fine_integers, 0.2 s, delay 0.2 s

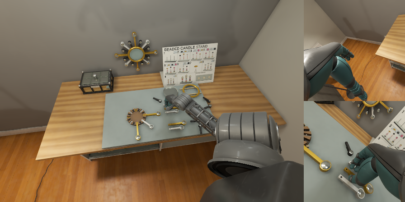R 272 -573 60, 2 1 -100, 64 -77 0, 16, tips 15 32 124, 24 62 126, 7 62 125, -10 40 66. L 548 119 442, 0 0 -100, -100 0 0, 96, tips 15 12 123, 21 -106 124, 4 -106 125, -13 -107 122. Base. Head -68 54. Camera 188 -68 814, 22 -55 -81, -93 -38 0
27194,-57291,6026,-29523,-10693,-290,1575,1475,3151,12392,2397,6249,12588,673,6203,12530,-1011,4035,6598,54791,11931,44206,22214,-22208,-4,9600,1503,1197,12309,2112,-10564,12424,398,-10618,12530,-1256,-10689,12155,0,0,0,-11842,9397

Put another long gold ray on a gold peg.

25715,-59683,5291,-30275,-8383,-95,1517,1469,3163,12391,2396,6255,12587,671,6164,12526,-1012,4035,6608,54791,11913,44233,22214,-22208,-2,9600,1502,1196,12309,2112,-10564,12424,398,-10618,12530,-1257,-10689,12154,-7,5,-3,-11839,9397
